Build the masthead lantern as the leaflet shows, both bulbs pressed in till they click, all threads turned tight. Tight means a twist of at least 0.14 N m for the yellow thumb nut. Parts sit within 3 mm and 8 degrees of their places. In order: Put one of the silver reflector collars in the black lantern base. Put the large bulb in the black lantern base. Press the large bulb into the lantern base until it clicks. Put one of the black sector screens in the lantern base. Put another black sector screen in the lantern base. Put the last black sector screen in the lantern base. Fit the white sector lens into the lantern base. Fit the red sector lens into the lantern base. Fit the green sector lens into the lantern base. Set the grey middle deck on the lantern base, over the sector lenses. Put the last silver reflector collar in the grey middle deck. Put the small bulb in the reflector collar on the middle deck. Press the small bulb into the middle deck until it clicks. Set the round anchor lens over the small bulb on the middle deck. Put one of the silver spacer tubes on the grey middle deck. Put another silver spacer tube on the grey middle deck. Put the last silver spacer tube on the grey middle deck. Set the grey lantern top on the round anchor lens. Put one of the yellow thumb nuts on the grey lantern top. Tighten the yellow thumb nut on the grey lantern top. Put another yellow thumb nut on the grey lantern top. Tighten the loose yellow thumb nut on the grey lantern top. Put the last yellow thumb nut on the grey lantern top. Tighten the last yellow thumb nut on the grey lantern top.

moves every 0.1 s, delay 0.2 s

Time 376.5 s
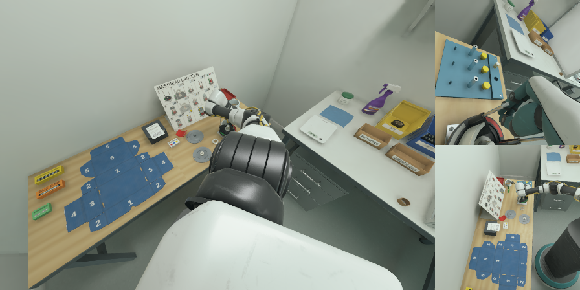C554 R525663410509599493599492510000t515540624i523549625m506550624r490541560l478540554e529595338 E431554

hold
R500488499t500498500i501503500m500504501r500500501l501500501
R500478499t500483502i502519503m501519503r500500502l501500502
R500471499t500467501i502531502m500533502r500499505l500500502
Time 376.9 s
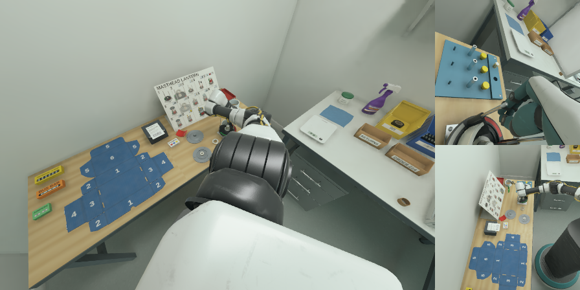C554 R525663410509599493599492510000t515540624i523550625m506550624r490541560l478540554e530594338 E431554

R500473498t500466500i500533500m500532500
R500481497t500477499i498525497m500524498l500500502
Rr500500502
Ri499506499m500505499r500500501
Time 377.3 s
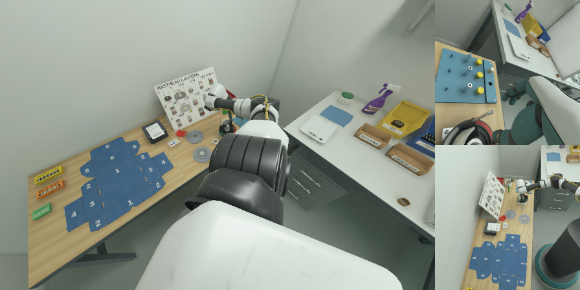C554 R525653410509599494599492510062t515507625i525583627m506585626r490540565l478540557e535585342 E431554

Ri500502500
Rl500499501
Ri500501500m500499500
Rt500497500i498504500m499488499
Rt500492500i495509500m498462481l501500500
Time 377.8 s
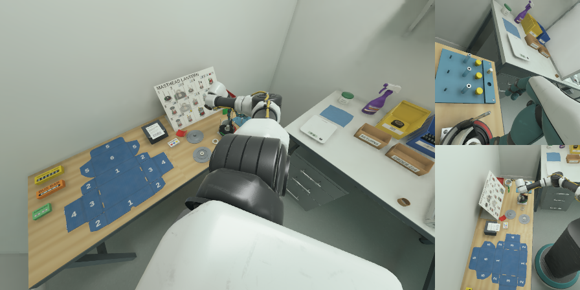C554 R525653410509599493599492510077t515501624i524593625m507593625r490540566l478540559e537582343 E431554

Rt500489499i493511499m499456462
Rt500491498i494507498m501469458l501500501
hold
hold
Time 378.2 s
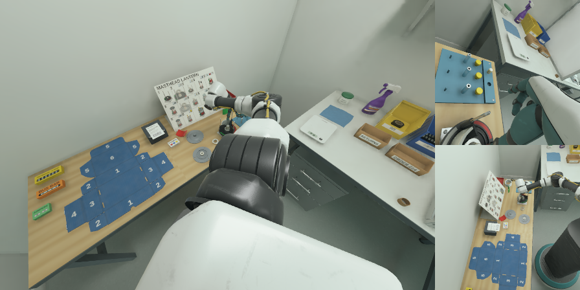C554 R525653410509599493599492510071t515491624i517604625m505549596r490540566l479539559e536582343 E431554

Rt500499500m500499494
Rm500500495
hold
hold
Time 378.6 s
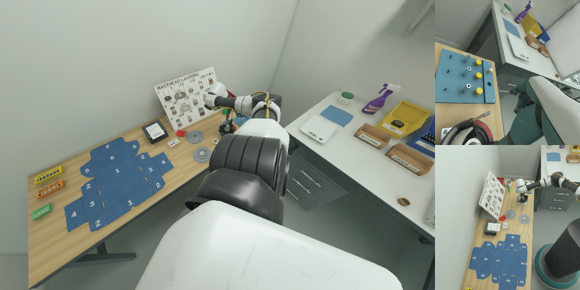C554 R525653410509599493599492510070t515487623i515602625m506543576r490540566l479539560e536582343 E431554

R499485499500498500500t500512501i500495500
R495474501499495500500i500495500
R484467503497487500500t500507501i500498500
R475472504495480500500t500504500
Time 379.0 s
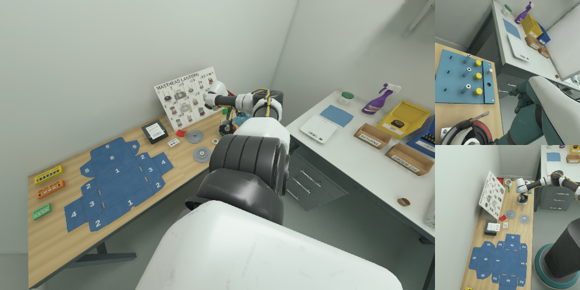C554 R525650410509599494599492512061t515495624i515597626m506543574r490540566l479539560e537579343 E431554

R472482505494477500500
R474492505494478499500t500501500i500507498
R476500504495480499500t500504501i500502500m500500499r500500499l500500499
R474502505495478498500t499500500i500503498m501500500r501500500l500499500
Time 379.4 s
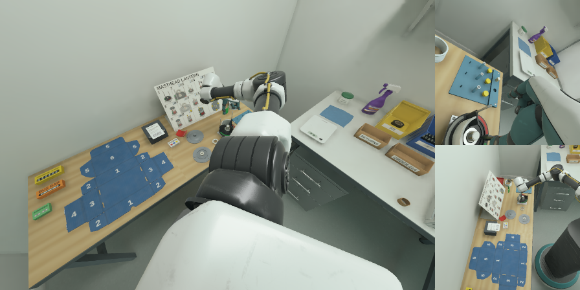C554 R516641413511599490593494537053t515501624i515593627m506543574r490540566l479539560e537567348 E431554

R466507508494472497500t500500499r501500500
R457512509493465496500t500498500i499500499m500500501r500500501
R452516507494462494500t501500500i499500500r499500500
R451517503495461493500t500507501i500493501m500500499r499500499l500501499
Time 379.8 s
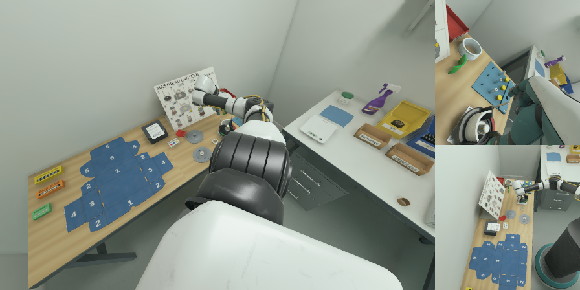C554 R504644416518597486574496567053t515502624i515596625m507543574r491540566l479538560e530586343 E431554

R452518499495461493500t500499500i500499500m499500500r500500499l500501500
R453518496496460492500t500504500i500496500m500500499l500500499
R454518493497460491500t500497499i500503499m500500501r500500501l500500501
R454519489498461491500t500504500i500497500m500500499r500500499l501500500
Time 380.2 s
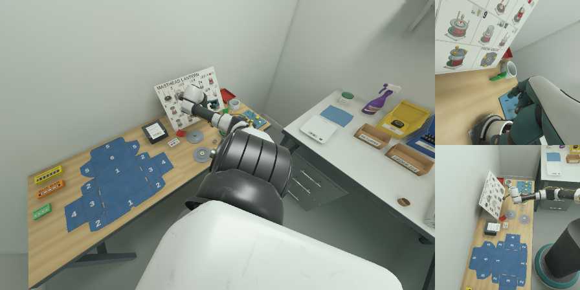C554 R486650418534594492529498596050t515503625i515593626m506543574r490540566l478539559e517601336 E431554

R455519487500461491500t500497500i500501500m500500501r500500501
R456518485501461491500t500497500
R456518483502461491500
R457518481503462492500
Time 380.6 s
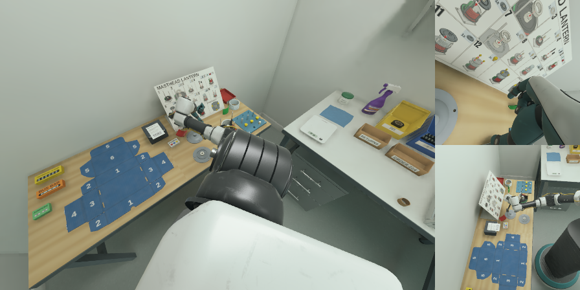C554 R469658415545588512476500597049t515503625i515592626m506543574r490540566l479539559e510610329 E431554

R458518479504462493500
R459519478505461493500
R461518478506462494500
R464517479507465495500
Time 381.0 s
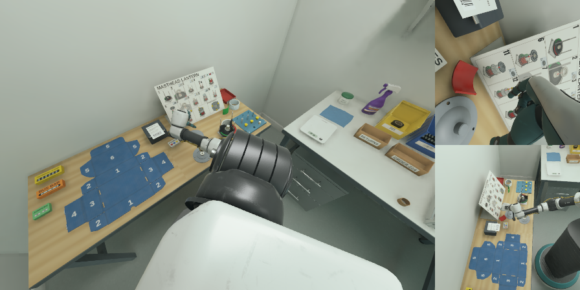C554 R451665409542582539430502571052t515501624i515593626m506543575r490540567l479539559e508617321 E431554

R471513483506472497500
R480510487504479498500
R490505492502489499500
R496501496501496500500
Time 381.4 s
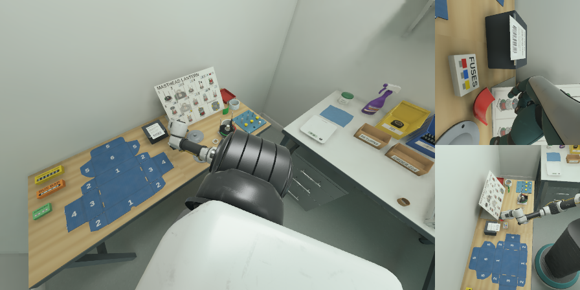C554 R437671403526575561406503535052t515501624i515593626m506543575r490540567l479539559e507621315 E431554

hold
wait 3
R501498500
R501499500
hold
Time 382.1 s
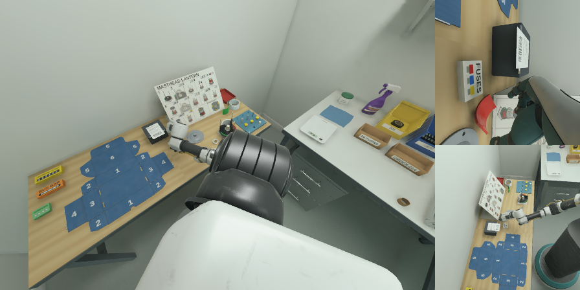C554 R435672402522574563404503529052t515501624i515593626m506543575r490540567l479539559e507622314 E431554

hold
hold
R499507500499499496500
R498517501498498493500
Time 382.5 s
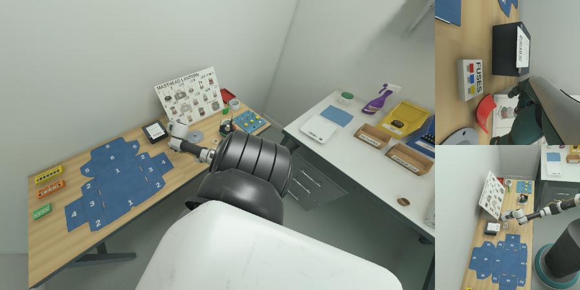C554 R435673402522574563404503529052t515501624i515593626m506543575r490540567l479539559e507622314 E431554

R498523501498498493500
R499520500499499496500
R500512499
hold
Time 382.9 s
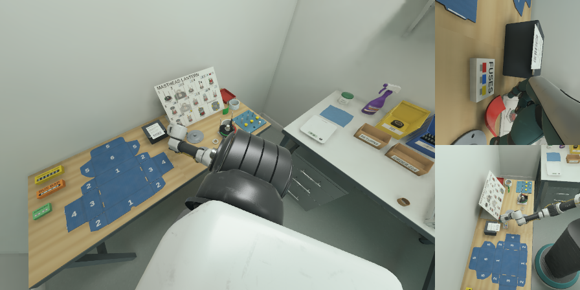C554 R435680403526574562404511527052t515501624i515593626m506543575r490540567l479539559e501622314 E431554

hold
hold
R500498499
hold
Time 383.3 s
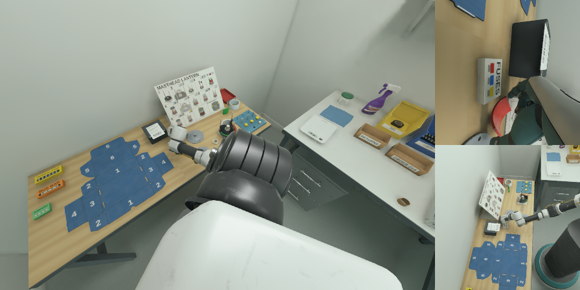C554 R435682403527574562404512527052t515501624i515593626m506543575r490540567l479539559e499622313 E431554

R500501499
R500503499
R500502499
hold
hold
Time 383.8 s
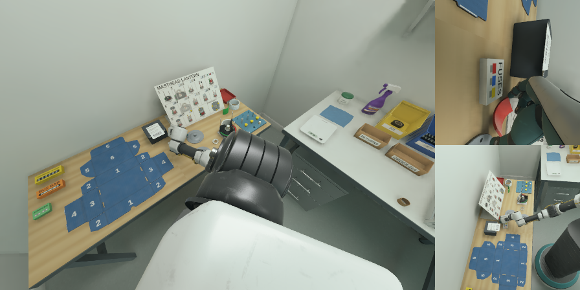C554 R435683403526574562404512527052t515501624i515593626m506543575r490540567l479539559e499622313 E431554

Rt500504500i500497500
hold
Rt500504500i500497500
Rt500504500i500497500
Rt500504500i500497500
Rt500504500i500497500
Rt500504500i500497500
Rt500499500i500501500
Rt500504500i500496500m500500499r500500499
Rt501509500i501491500m500500497r500500497l500500498
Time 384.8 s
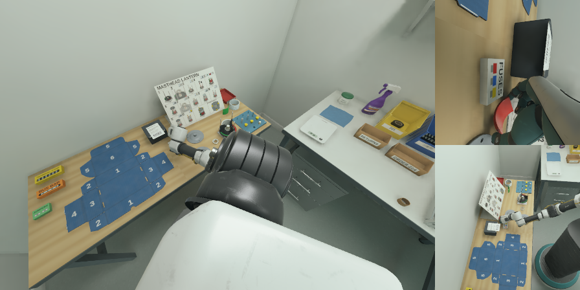C554 R435683403526574562404512527042t515508624i515587626m506543575r490540567l479539559e499622313 E431554

R500497499t501513499i501487499
R500490499m500500497r500500497l501500497
R500481499t500514499i501487499m500500497r500500497
R500475499m500500497r500500497l501500498
R500474499t500513498i500488499m500500497r500500497l500500498
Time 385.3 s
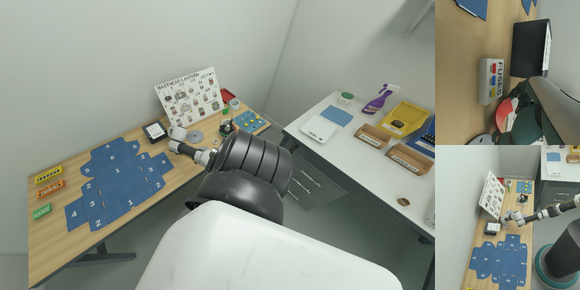C554 R435682403526574562404512527040t516510624i515585625m506544572r490540563l479539557e499622313 E431554

R501481499t500511499i500490499m500500497r500500497l500500498
R500490499t500497501i499500501m500500506r500500504l500500504
Rt499498501i499500501r500500506l500500505
Rt499500501i499499501
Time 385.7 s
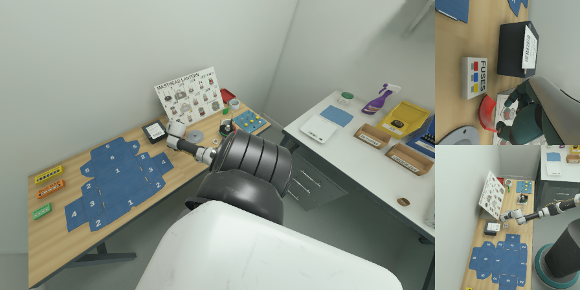C554 R435674403526574562404511527013t515528623i516568624m506544567r491540560l479539554e503621315 E431554

Ri500496500l500500502
R500498499t500504500i500495500
Rt500504500i500495500
Rt500504500i500495500
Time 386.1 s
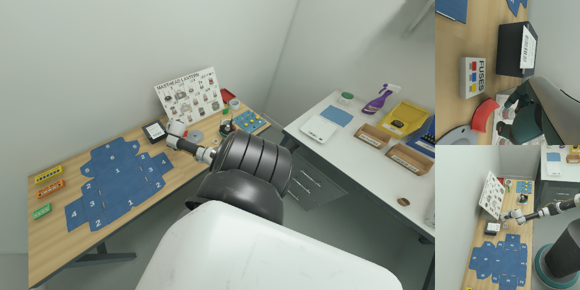C554 R435673403527574562404512527013t515527624i515567625m506543574r491540566l479539559e503621315 E431554

Rt500503500i500495500
Rt500503500i500495500
Rt500504500i501495500
Rt500504500i501494500
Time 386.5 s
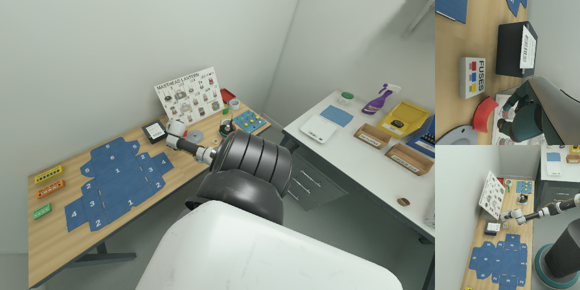C554 R435673403526574562404512527006t515531624i515561626m506544574r491540566l479539560e503621315 E431554

Rt500504500i501495500
Rt500504500i500494499
Rt500504500
Rt500504500i500498500
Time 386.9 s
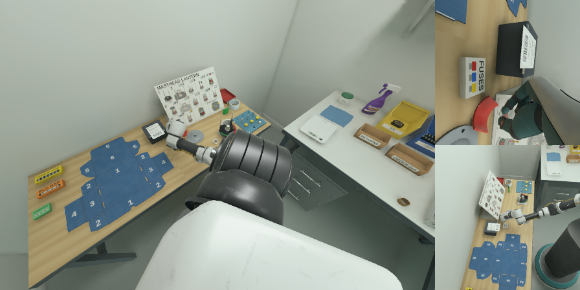C554 R435673403526574562404512527000t515536624i516554626m506544574r491540566l479539560e503621315 E431554

Rt500505500
Rt500502499i500498499
Rt501508497i502491497m500500498r500501499l500500499
Rt500507498i501492498m500500497r500500497l500500497
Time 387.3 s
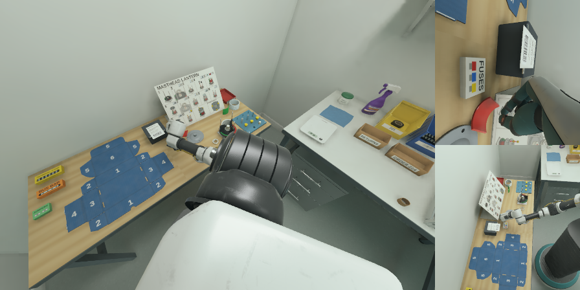C554 R435673403526574562404512527000t515539625i516552626m506544574r491540566l479539560e503621315 E431554

Rt501505499i501495499m500500497
Rm500500497r500500497l501500497
Rm500500497l500501498
Rt500505498r499501498
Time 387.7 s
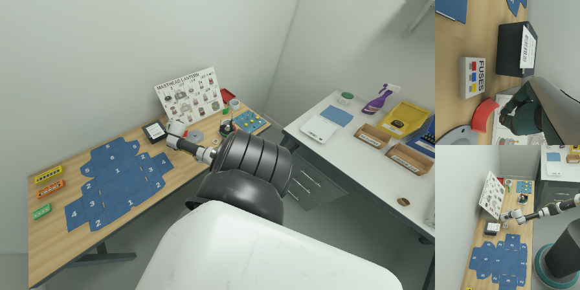C554 R435673403526574562404512527000t515540625i517550625m506544572r491540563l479539557e503621315 E431554

hold
R501499499500499500500t500502499i500499499
R501500499500498501500t500487501i499515502m500500502r500500502l500500501
R502500499501497502500t500469501i498534502m500500504r500501503l500500502
R503500499501496503500t500464500i498538500m500500505r500501504
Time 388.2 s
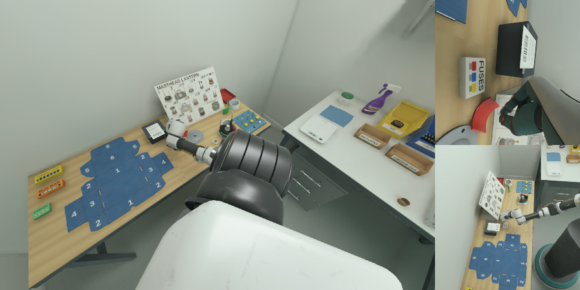C554 R435673403526574562404512527000t515540624i517551626m506544569r490541561l478540555e503621315 E431554

R503501500501496503500m500500502r500500502l500500502
R503501500500496502500m500500502r500500502
R503501499500496502500i500503499m500500501r500499501
R502501499500496502500r500499501l501500501
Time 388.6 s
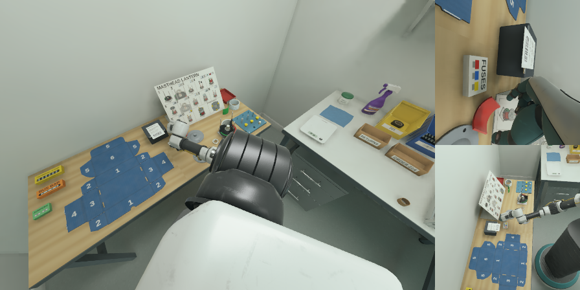C554 R435674403521574564403508522046t515505625i515589626m506544573r490541565l478540557e506621315 E431554

R502501500501496502500
R502501500501496503500l501499501
R503501499500496503500
R503501499500496502500
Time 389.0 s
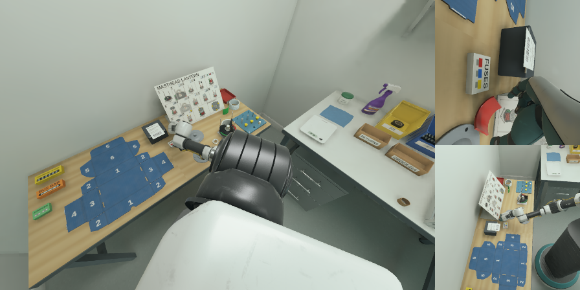C554 R436675404515574565402505517051t515501624i515592626m506544574r490540566l479540559e509621316 E431554

R502500500501496502500
R502501499501496502500
R502501499500496503500
R502501499500496503500
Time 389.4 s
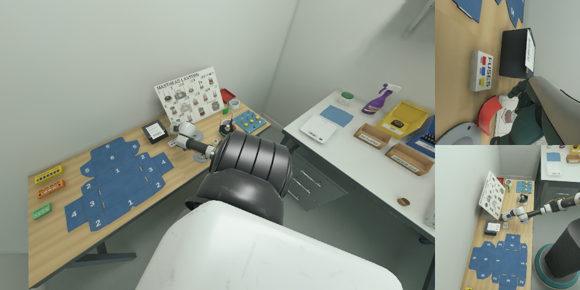C554 R437676404509574566401502511052t515501624i515592626m506544574r490540566l479539559e512620316 E431554

R502501500500496502500
R502501500500496502500
R502502500500497502500
R501505499
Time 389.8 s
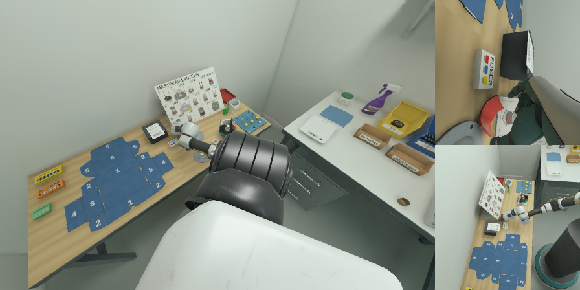C554 R437677404503574567400499506052t515501624i515592626m506544574r490540566l479539559e514620317 E431554

R500507498
R499507498
R500506498
R500505499
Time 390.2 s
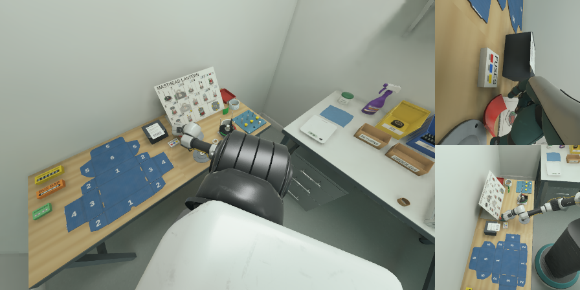C554 R438680404499574567400497503052t515501624i515592626m506544574r490540566l479539559e514620317 E431554

R500503499
R500501499
hold
hold
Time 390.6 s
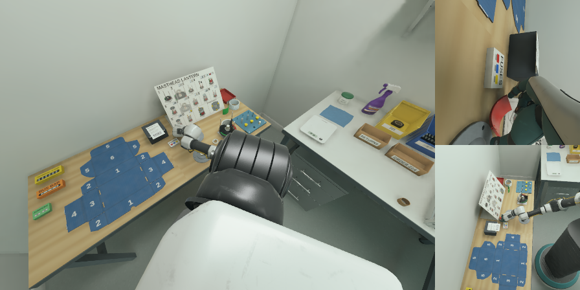C554 R438682404499574567400497503052t515501624i515592626m506544574r490540566l479539559e513620317 E431554

hold
R500500499
R500503499
R499503499
hold
R500498499
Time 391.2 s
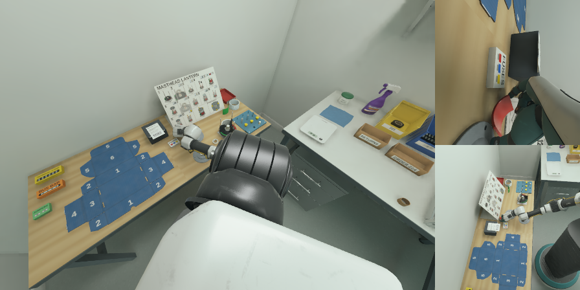C554 R438684404500574567400497503052t515501624i515592626m506544574r490540566l479539559e512620316 E431554

Rt502501500
hold
Rt502501500
R500498498
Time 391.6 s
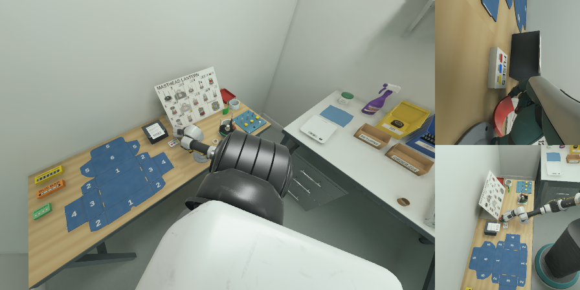C554 R438684404500574567400497503052t514501624i515592626m506544574r490540566l479539559e511620316 E431554

hold
Rt501506500i500496500
hold
Rt500506500i500496500
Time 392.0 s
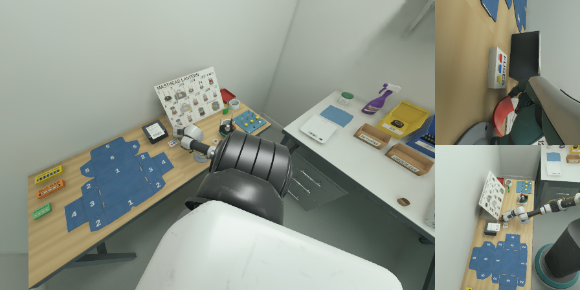C554 R438684404500574567400497503051t515502624i515592626m506544574r490540566l479539559e512620316 E431554

Rt500505500i500496500
Rt500505500i500496500
Rt501505500i500496500
Rt501501500i500499500
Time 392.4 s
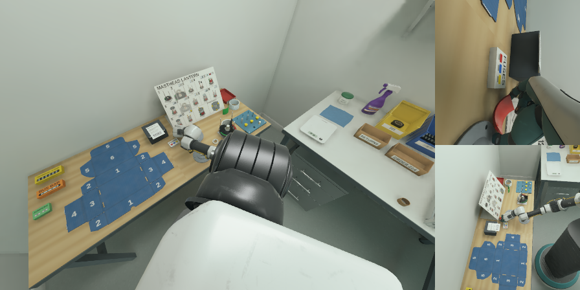C554 R438684404500574567400497503042t514508624i515586625m506544574r490540566l479539559e512620316 E431554

Rt501505500i500495500m500500499r500500499l500500499
Rt501509500i501492500m500500497r500500497l500500497
hold
Rt501509499i500492499m500500497r500500497l501501497
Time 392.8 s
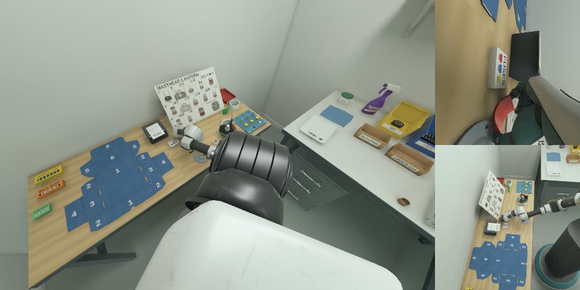C554 R438684404500574567400497503038t514510624i515584625m506544574r490540566l479539559e512620316 E431554

Rt501509499i500492499m500500497r500500497
Rt501508499i500493499m500500497r500500497l501501498
Rt501507500i501493500m500500497r500500497l500500498
Rt501506500m500500497r500500497l500500498
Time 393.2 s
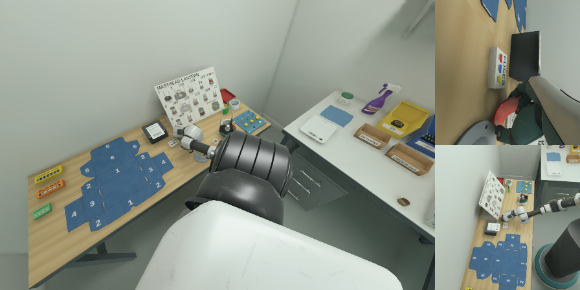C554 R438684404500574567400497503023t514521623i515574625m506544569r490540562l479540555e512620316 E431554

Rt501506499i500493499m500500497l500500498
R500498499t501508499i500493499m500500497r500501498l500501498
R499496498501499500500t502508499i500493499m500500497
R498494498m500501498r500501499l500501499
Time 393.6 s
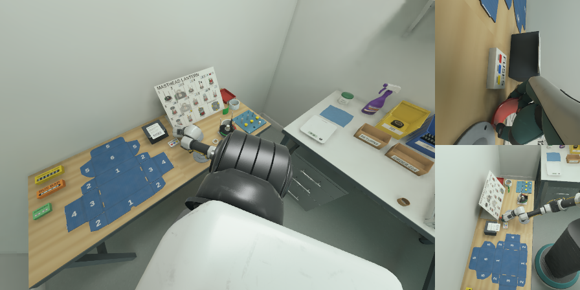C554 R438683404500574567400497503019t514524624i516571625m506544566r490540558l479540552e512620316 E431554

R497494498t502508499i501493499m500501498r500501499
R495495499t501506499i501494499
R495496499i500496499r499501499
R495497499t499499501i499500501m500499512r500499509l501497508
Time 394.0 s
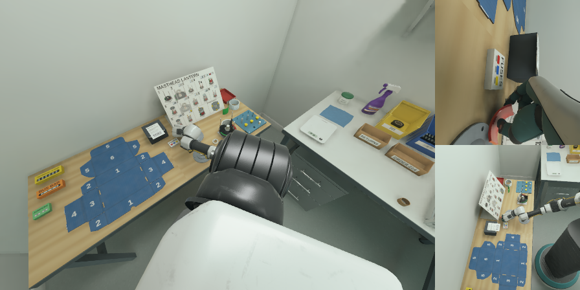C554 R437682404499574567400497502009t516531623i516564624m506545563r490541557l478542551e512620316 E431554

Rt499499502
Ri499500501
Rt500503501i500497501
Rt500505500i500496500
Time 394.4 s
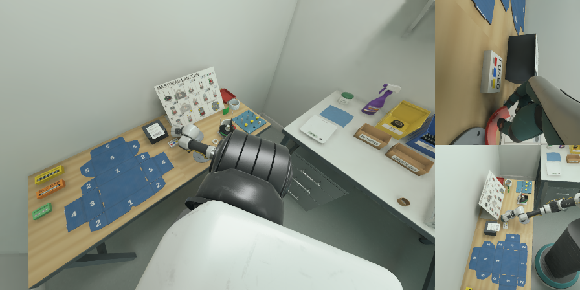C554 R435682404499574567400497502007t515532624i515564625m506543573r490540565l479539558e511620316 E431554

R499498499t500506500i501495500
R498497499500501500500t500506500i501494500
R497497499t500505500
R496497499t500503499i500497499m500500499
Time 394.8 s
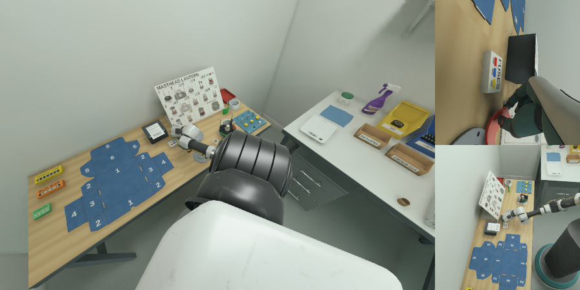C554 R435682404499574567400497502000t515537625i516560626m506544575r490540566l479539559e510620316 E431554

R496498499t501507497i501494497m500500497r500500498l500501499
R496498499t501508496i501492496r500500497l500500497
R497498498t501509497i501492497m500500497l501500497
R498498499m500500497r500500497l501500497
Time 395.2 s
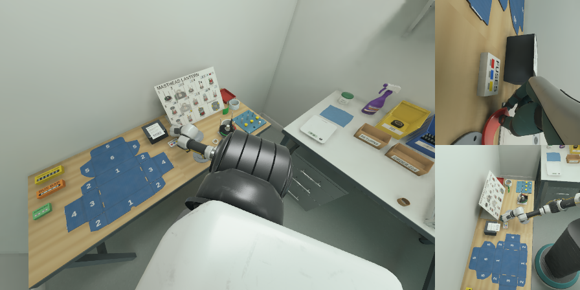C554 R434681404500574567400497503000t515539624i516557625m506544573r490540565l479539558e509621316 E431554

R499498499t502508498i501493498m500500497r500500497
R499498499m500500497l500500498
Rm500500497r500500497l500500498
hold
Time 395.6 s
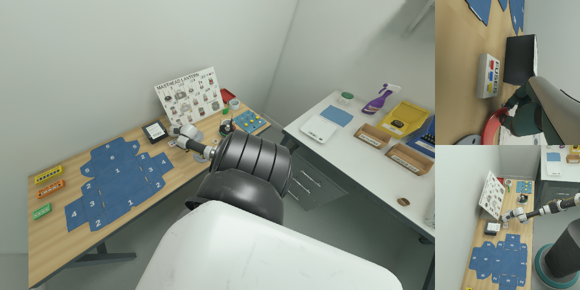C554 R433681404500574567400497503000t515540624i516557625m507544569r491540561l479539555e508621316 E431554

Rm500500497r499501497l500501498
hold
Rm500500497
R500496499t502510497i501490497m500501498r500501499l500501499
R500491499t503512496i502488496m500501498
R500484499r500501499l500501499
